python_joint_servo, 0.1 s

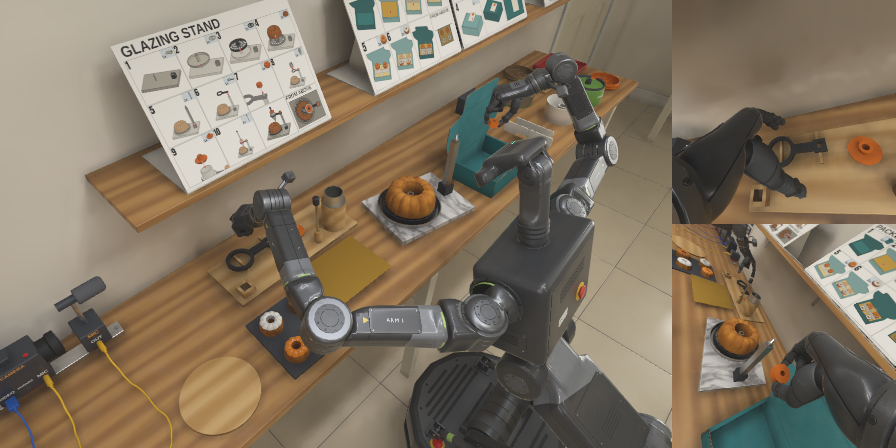R joints 132 87 -61 104 122 -91 -8, 390 -370 279, 19 17 -97, 72 64 26, 14, tips 15 27 124, 15 66 125, 6 45 63, -11 43 56, -22 41 51. L joints 119 52 -83 77 79 -72 46, 687 324 133, 6 -23 -97, -97 -26 0, 96, tips 15 10 123, 24 -104 125, 6 -104 125, -10 -40 66, -21 -39 60. Torso joints 116. Base. Camera -46 829 987, 48 -54 -69, -75 -67 0
right.servo_j([2.304, 1.517, -1.068, 1.817, 2.126, -1.581, -0.147])
right.gripper.move(0.014)
right.move_thumb(0.015, 0.027, 0.124)
right.move_index(0.015, 0.066, 0.125)
right.move_middle(0.006, 0.045, 0.063)
right.move_ring(-0.011, 0.043, 0.056)
right.move_little(-0.022, 0.041, 0.051)
left.servo_j([2.069, 0.900, -1.454, 1.343, 1.371, -1.251, 0.804])
left.gripper.move(0.096)
left.move_thumb(0.015, 0.010, 0.123)
left.move_index(0.024, -0.104, 0.125)
left.move_middle(0.006, -0.104, 0.125)
left.move_ring(-0.010, -0.040, 0.066)
left.move_little(-0.021, -0.039, 0.060)
torso.move(0.116)
base.move(0.000, 0.000, 0.000)

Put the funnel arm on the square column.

right.gripper.move(0.000)
right.move_thumb(0.017, 0.051, 0.115)
right.move_index(0.019, 0.041, 0.116)
right.move_middle(0.006, 0.045, 0.062)
right.move_ring(-0.011, 0.043, 0.055)
right.move_little(-0.021, 0.041, 0.051)
left.servo_j([2.013, 0.882, -1.456, 1.201, 1.352, -1.188, 0.701])
left.move_little(-0.021, -0.039, 0.059)
